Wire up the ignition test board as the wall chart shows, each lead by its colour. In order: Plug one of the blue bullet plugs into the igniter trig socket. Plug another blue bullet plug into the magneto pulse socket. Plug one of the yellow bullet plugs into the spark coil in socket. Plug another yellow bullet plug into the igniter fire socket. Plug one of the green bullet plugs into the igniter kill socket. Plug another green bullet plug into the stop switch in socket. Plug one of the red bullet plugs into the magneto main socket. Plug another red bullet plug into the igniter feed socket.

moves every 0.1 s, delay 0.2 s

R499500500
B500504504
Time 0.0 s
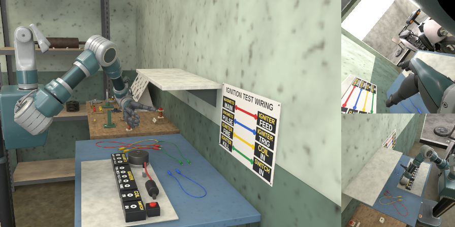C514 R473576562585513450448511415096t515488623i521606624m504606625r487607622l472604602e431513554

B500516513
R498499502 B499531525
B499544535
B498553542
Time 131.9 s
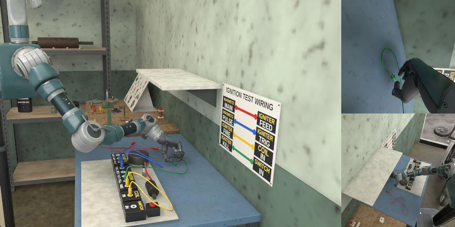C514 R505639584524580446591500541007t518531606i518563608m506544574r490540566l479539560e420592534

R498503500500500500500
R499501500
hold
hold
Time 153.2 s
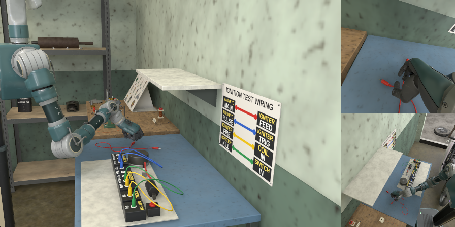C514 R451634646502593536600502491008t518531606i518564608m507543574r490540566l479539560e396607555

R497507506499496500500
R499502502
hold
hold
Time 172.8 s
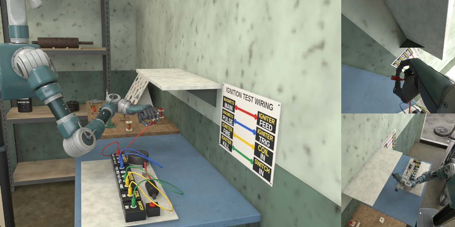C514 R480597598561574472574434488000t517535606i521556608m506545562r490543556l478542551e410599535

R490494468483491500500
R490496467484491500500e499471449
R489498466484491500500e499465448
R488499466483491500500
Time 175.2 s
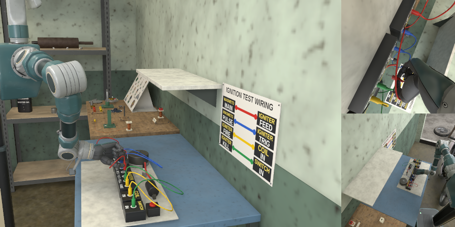C514 R457618531588533465538500593001t517535606i518556608m506545563r490543556l478542551e420530486

hold
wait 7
R498503502500500501500
R498506503500500502500
R498508503500500503500
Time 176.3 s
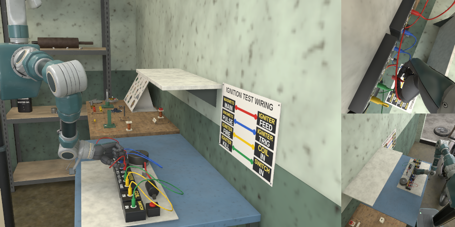C514 R457619531587533465537500593001t517535606i518556608m506545563r490543556l478542551e420530486

R498508502
R499506502501500501500
R499505501
R499503501500499501500
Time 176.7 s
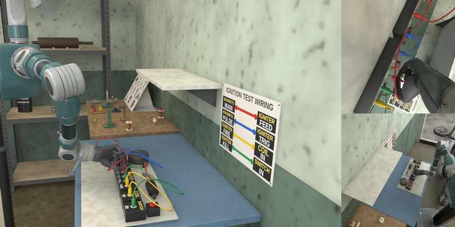C514 R456622532586536465538501593001t517535606i518556608m506545563r490543556l478542551e418533485

hold
R499499500500500500500
hold
hold
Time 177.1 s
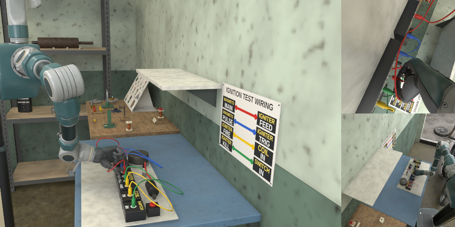C514 R456623532586537465537501593001t517535606i518556608m506545563r490543556l478542551e418533484

R499500501t502510495i502490494l500499500
R499502501t502513493i503487492
R499504500t502514493
R499506499t503515492i503485491
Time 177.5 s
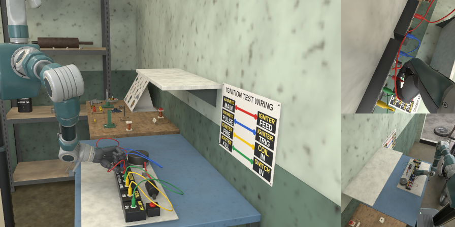C514 R456623532586537465537501593001t517535606i518556608m506545563r490543556l478542551e417533484

R499507499t504518490i504483489
R499507499t504520488i504481486
R499507499t504523485i505478483
R499508498t506525483i506476481
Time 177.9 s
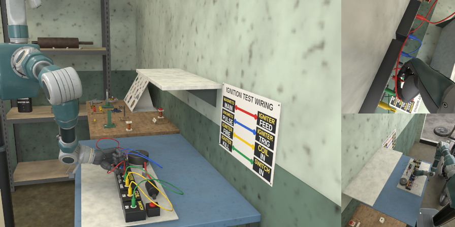C514 R456625532586537465537501593000t516536606i518556608m506545563r490543556l478541551e416535484

R498510498t506526481i506474479
R498511497t507526481
R498512497
R497512497
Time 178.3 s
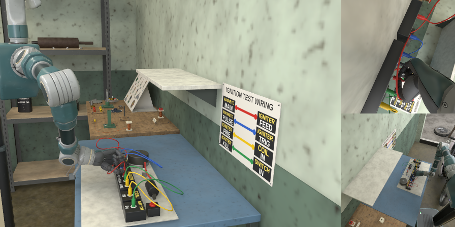C514 R457626532587536466537500593000t513537605i518557608m506545563r490543556l478541551e415537483

R497511498
R497513498
R497514498
hold
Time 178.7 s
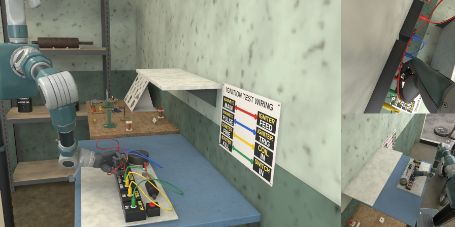C514 R456628531587536466537499593000t512538605i518557609m506545563r490543556l478541551e414539483

hold
hold
R497502498t510523485i506475481r500500501l500500501
R497496498t508514493i503484490m500499505r500498503l501499503
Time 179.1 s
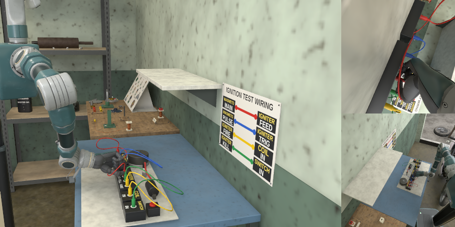C514 R456628531587536466537499593000t511538604i518557609m506545563r490543556l478541551e414539483

R498496498t506498500i500501497m500500507r500497506l501498507
R498497499t504493502i499507499m500499509r500498508l501499505
Rt503491502i498507499m500499507
Rt502492502i499506500r500500504l500500502
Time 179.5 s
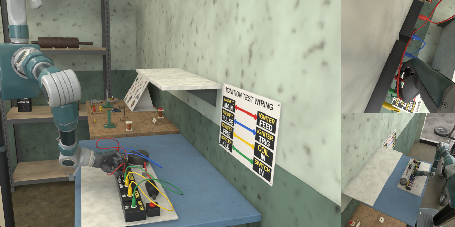C514 R456627531586537465537501593002t517535605i518560608m506545570r490540562l478540557e416537483

Rt501495500i499502500
Ri500499500
Ri500499500l501500501
Ri500499500
Rt500501500
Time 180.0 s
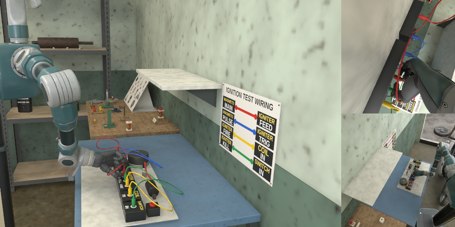C514 R456627531586537465537501593012t518527606i518564608m506543574r490540566l479540559e415537483

Rl500499501
R497499501t499500500i500501500
R490497505
R481494509
R474487511500497499500
R473478510499494497500t500496500i500503500
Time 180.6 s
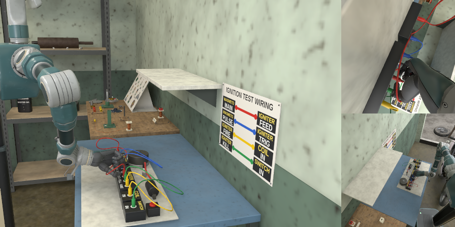C514 R454626532586537465537501593011t517528606i518565608m506543574r490540566l479539560e415537483

R483465502499491495500t499489500i499508500
R495455492499488494500t498482502i498513501
R505453481499485493500t497476508i498516509
R508457472498485494500t496472514i499517517
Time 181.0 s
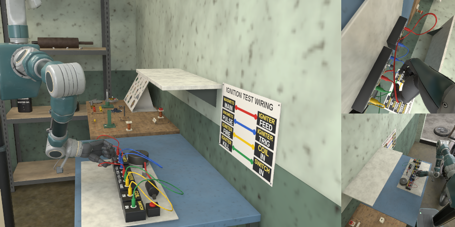C514 R446612533592532477524500597023t518520607i517573608m506544574r490540566l479539560e423524489

R506463461498487496500t494468511i499514514
R504469453498490499500t493468503i500515506e508466521
R503477451499494502500t497482498i500514500e502475512
R502483455499497505500t500499500e498482506
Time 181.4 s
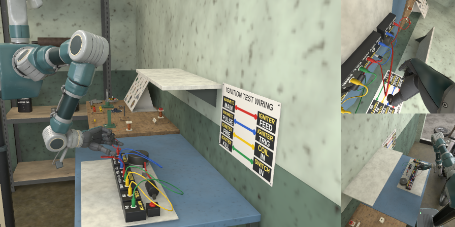C514 R450596519596528496504500600068t514486622i515595625m506544574r490540566l479539560e432505503

R501489467499500507500t501506503e496486503
R500495478500502506500e497491501
R499498489500502504500e498497500
Rt500502501e500501500
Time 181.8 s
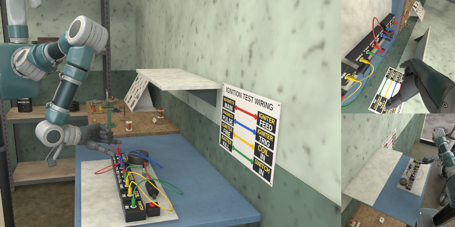C514 R451591504594535498502501600075t515485622i515605624m506544574r490540566l479539560e432499505

hold
hold
hold
hold
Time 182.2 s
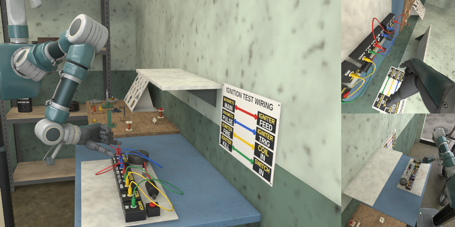C514 R451591503593537497503501600072t515488623i515605624m506544574r490540566l479539560e432498505

hold
hold
hold
hold
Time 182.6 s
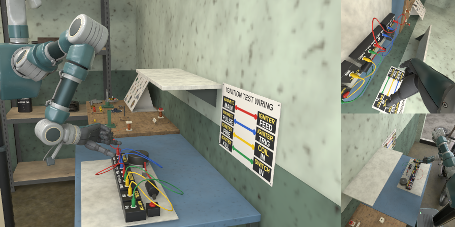C514 R451591503593537497503501600072t515488623i515605624m506544574r490540566l479539560e432498505

hold
hold
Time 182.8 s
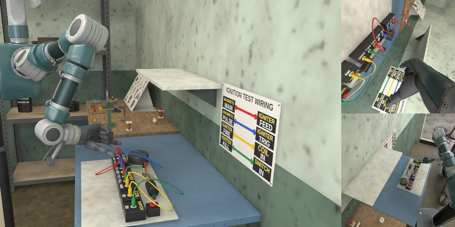C514 R452591503593537497503501600072t515488623i515605624m506544574r490540566l479539560e432498505

hold
hold
hold
hold
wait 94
done
